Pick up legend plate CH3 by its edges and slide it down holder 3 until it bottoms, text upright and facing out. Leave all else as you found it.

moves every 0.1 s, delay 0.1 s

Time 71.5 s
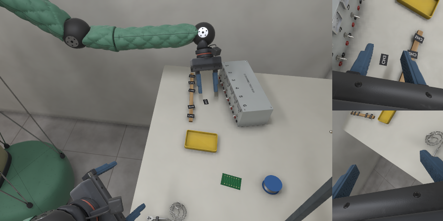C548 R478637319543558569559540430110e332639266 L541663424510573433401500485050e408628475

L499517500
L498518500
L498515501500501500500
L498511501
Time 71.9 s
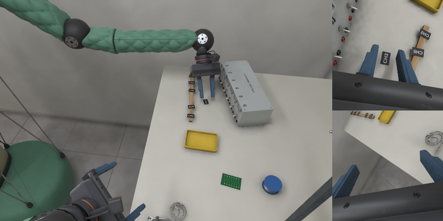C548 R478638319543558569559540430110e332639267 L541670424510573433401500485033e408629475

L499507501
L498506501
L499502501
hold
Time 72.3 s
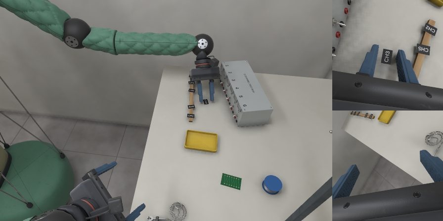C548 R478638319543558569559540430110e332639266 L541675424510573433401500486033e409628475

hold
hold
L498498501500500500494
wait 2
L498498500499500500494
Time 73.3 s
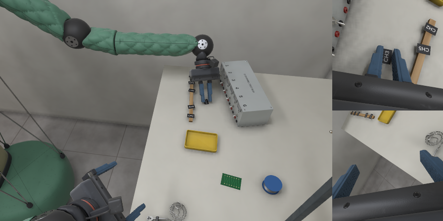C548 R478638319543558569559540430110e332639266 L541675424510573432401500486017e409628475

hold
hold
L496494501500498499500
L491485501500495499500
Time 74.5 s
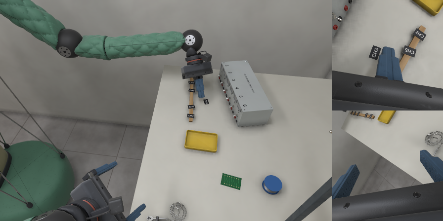C548 R478638319543558569559540430110e333639267 L535669424520573435404501471000e398640475

hold
L499498501500500500533
L501498501500501500500
L504499500500502500500
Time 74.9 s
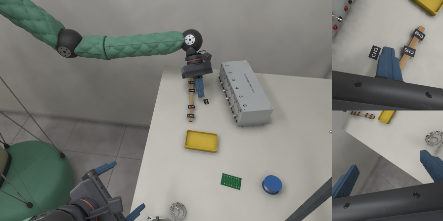C548 R477637319543558569559540430110e332639267 L535669425520573435404500471006e398640475

L507502500500504500500
L510505500500506500500
L509507501500507500500
L507507501500506500500
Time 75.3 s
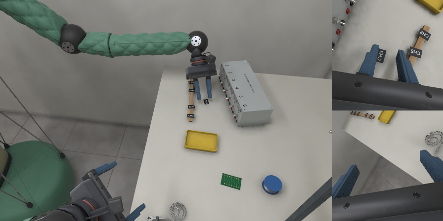C548 R478638319543558569559540430110e332639267 L539671424515573433402500478033e403635475

L502507501500505500500
L500505501500504500500
L499503501
L499501501500501499500
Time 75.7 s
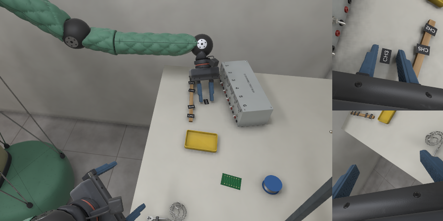C548 R478638319543558569559540430110e332639267 L541675424510573433401500485033e408629475

hold
hold
L499499501500500500494
hold
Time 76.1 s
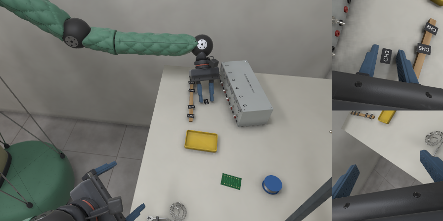C548 R477637318543558569559540430110e332639267 L541675424510573432401500485033e408628475

hold
L498499501500500500494
L498499500500500500494
L499499501500500500494
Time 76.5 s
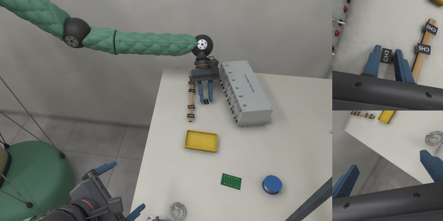C548 R477638319543558569559540430110e332639267 L540675424510573432401500486021e409628475

L499499500500500500494
L499499500500500500494
L498499500
hold
hold
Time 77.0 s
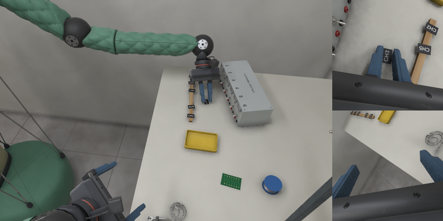C548 R478638319543558569559540430110e332639267 L541675424510573432401500486017e409628475

L498497501
L498494501
L495488501500497500500
L490484501500494500500
L480483502500487499500
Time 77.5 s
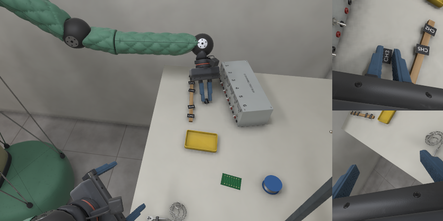C548 R478638319543558569559540430110e332639267 L540673424511573433401500484017e408629475

L472484502500480499500
L466490502499473500500
L465494502499469500500
L466501503499466500500
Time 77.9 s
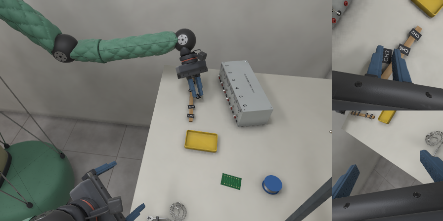C548 R477637318543558569559540430110e332639266 L530668425529573439409501458017e389648474

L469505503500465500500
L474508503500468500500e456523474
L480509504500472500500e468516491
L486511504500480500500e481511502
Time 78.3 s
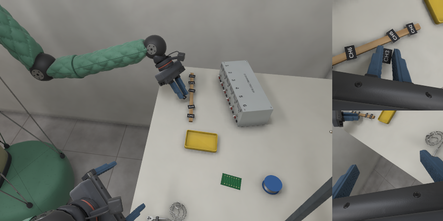C548 R477637318543558569559540430110e333639267 L517669426554573459439500421017e366663463

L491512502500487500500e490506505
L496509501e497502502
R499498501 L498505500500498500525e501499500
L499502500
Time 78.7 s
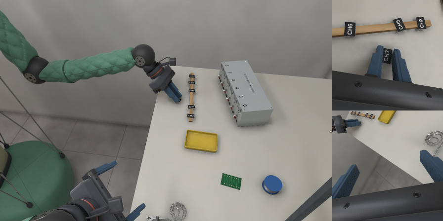C548 R478637319543558569559540430110e333639267 L513674427562573471458500409017e359667465

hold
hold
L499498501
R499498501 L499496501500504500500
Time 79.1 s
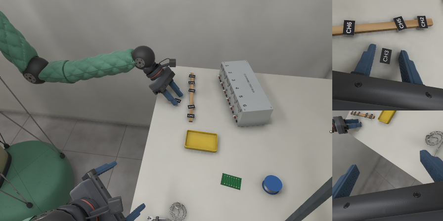C548 R477638319543558569559540430110e333639267 L513675426562573471458500409042e359667465

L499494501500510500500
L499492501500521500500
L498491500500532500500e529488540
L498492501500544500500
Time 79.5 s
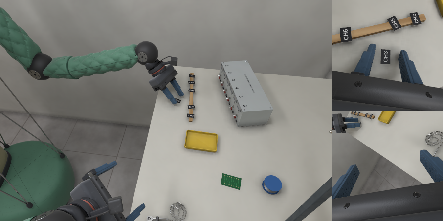C548 R477638319543558569559540430110e333639267 L513673426554573459439500420042e362667470

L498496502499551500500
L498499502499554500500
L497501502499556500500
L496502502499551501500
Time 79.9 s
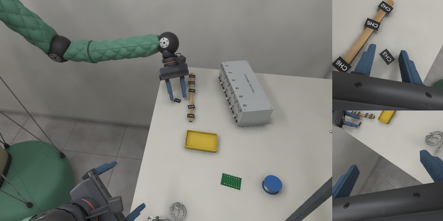C548 R478637319543558569559540430110e333639267 L513673426514574434402501481042e380656488

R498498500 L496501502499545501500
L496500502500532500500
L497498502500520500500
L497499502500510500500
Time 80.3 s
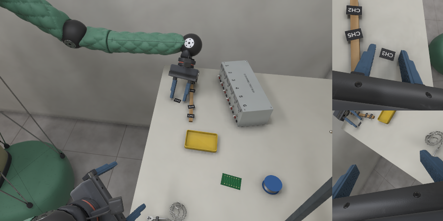C548 R478638319543558569559540430110e332639267 L512675427475573437407500537042e400638490

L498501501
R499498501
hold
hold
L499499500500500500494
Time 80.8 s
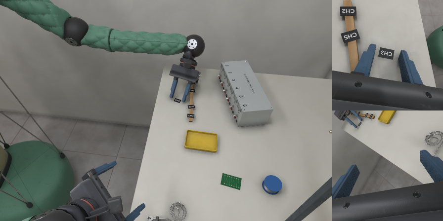C548 R477637319543558569559540430110e332639267 L511675427471573438409500542042e403635489

hold
hold
L499499501500500500494
hold
